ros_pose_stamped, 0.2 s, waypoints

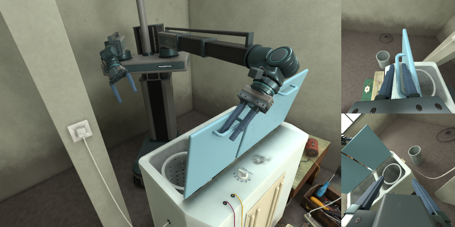R 606 51 1063, 59 45 -67, 11 -87 -49, 80. L 904 454 1062, 42 -61 -67, -70 -69 19, 20. Camera 1334 378 1368, -86 -16 -48, -13 99 -10
right_pose: {position: {x: 0.6064, y: 0.0508, z: 1.0633}, orientation: {x: -0.913, y: 0.029, z: -0.316, w: 0.257}}
right_gripper: {position: 0.0800}
left_pose: {position: {x: 0.9039, y: 0.4542, z: 1.0617}, orientation: {x: 0.857, y: -0.318, z: 0.332, w: 0.234}}
left_gripper: {position: 0.0203}

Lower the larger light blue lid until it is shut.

right_pose: {position: {x: 0.6064, y: 0.0507, z: 1.0629}, orientation: {x: -0.912, y: 0.029, z: -0.316, w: 0.258}}
left_pose: {position: {x: 0.9054, y: 0.4565, z: 1.0699}, orientation: {x: 0.847, y: -0.312, z: 0.356, w: 0.243}}
